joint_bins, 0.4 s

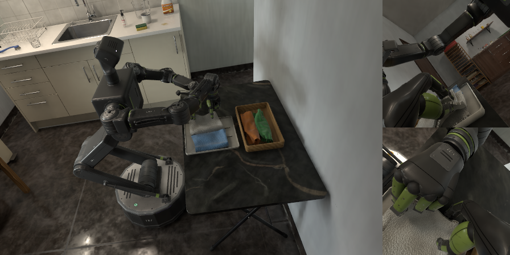R joints 91 5 -91 66 93 -88 -28, 500 -1 52, -1 -57 -82, 0 82 -57, 37, tips 15 22 125, 24 74 125, 6 74 125, -10 40 66, -22 39 59. L joints 42 44 -56 106 131 -41 -73, 392 -2 57, -1 -73 -69, 0 69 -73, 2, tips 15 -36 126, 24 -52 126, 8 -53 127, -10 -43 56, -22 -41 51. Torso joints 256. Base. Camera 525 -1177 1029, -10 74 -66, 99 0 -15

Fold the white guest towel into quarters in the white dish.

127 125 128 125 127 128 128 63 128 132 128 128 124 128 128 123 128 128 128 128 128 128 128 128 128 128 128 128 128 128 0 128 128 128 128 128 128 128 128 128 128 128 128 128 128 128 128 128 128 128
